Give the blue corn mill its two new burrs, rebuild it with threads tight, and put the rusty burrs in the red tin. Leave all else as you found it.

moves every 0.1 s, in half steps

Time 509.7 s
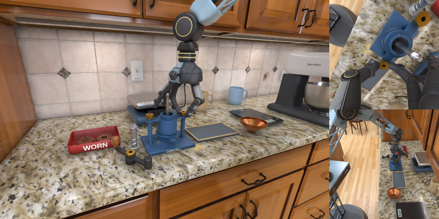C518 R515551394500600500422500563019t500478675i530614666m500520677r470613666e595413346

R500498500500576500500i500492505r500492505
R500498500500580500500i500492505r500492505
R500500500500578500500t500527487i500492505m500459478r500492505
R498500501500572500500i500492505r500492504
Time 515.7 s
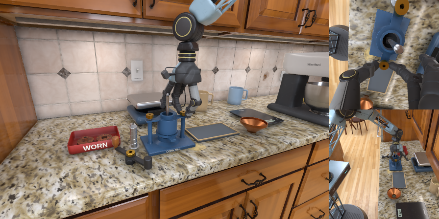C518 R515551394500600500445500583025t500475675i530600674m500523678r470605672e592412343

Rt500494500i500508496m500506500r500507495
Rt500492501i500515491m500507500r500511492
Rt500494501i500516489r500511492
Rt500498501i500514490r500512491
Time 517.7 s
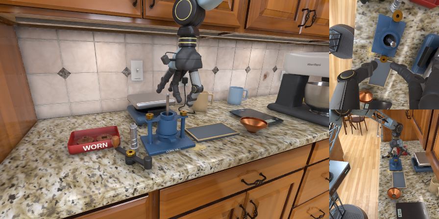C518 R514538394500600500442500581033t500470675i530623658m500527678r470624658e595409339

R480434492500484500500i500501499r500501499
R466436486499480498500m500501500
R451448478499478498500
R434472473500476500500
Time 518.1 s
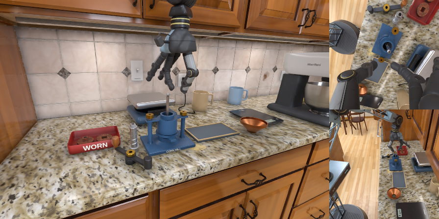C518 R506526391500600501430500572035t500470676i530625656m500528678r470625656e596407336

R425492470500472500500
R420518470500470500500
R420542468498470501500
R432560472500474500500e453540535
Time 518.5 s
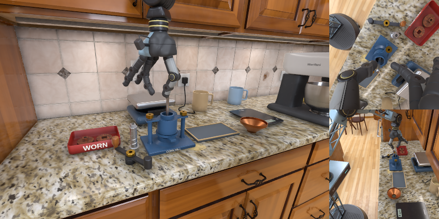C518 R489531384501600500417501555035t500470676i530625656m500528678r470625657e586413340

R451564480500478500500
R473558490501484502500
R488544496501490502500
R497524497
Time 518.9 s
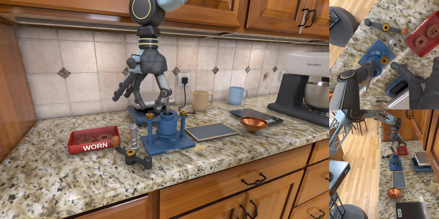C518 R484542382501600500411501546035t500470676i530625656m500528678r470625657e580419345

hold
R502500499
hold
hold
hold
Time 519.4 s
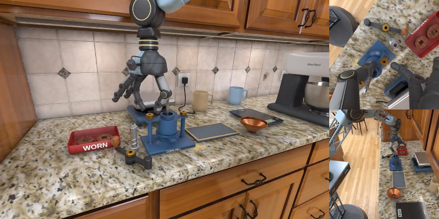C518 R484543382500600500411500546035t500470676i530625656m500528678r470625657e579419345

R501510502
R501520504
R501526502
R500526500
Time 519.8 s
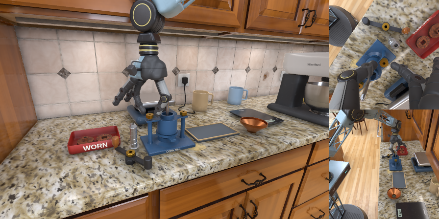C518 R484547382501600500411500546035t500470676i530625656m500528678r470625657e579421346

R500522500
R501516502
hold
hold
